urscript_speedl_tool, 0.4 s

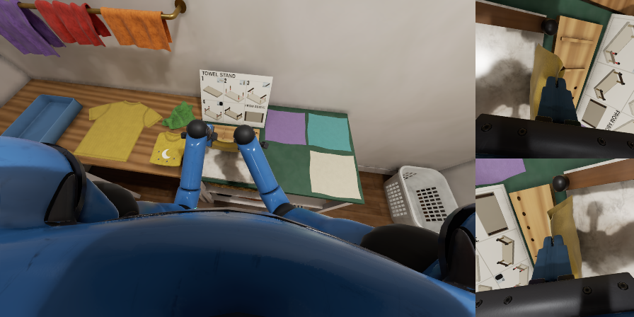R 36 671 414, 6 90 42, -13 43 -89, 2. L -131 672 437, 6 91 42, 13 -42 90, 2. Base. Head 8 64. Camera 824, 0 90 44, 100 0 0

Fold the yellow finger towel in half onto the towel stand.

speedl(in_tool([0.001, 0.015, 0.007, 0.02, 0.00, 0.00]), a=5) # right
rq_move(244) # right
speedl(in_tool([0.002, -0.013, 0.008, -0.02, -0.02, -0.01]), a=5) # left
rq_move(255) # left
set_base([0.000, 0.000, 0.000])
set_head([0.00, 0.00])
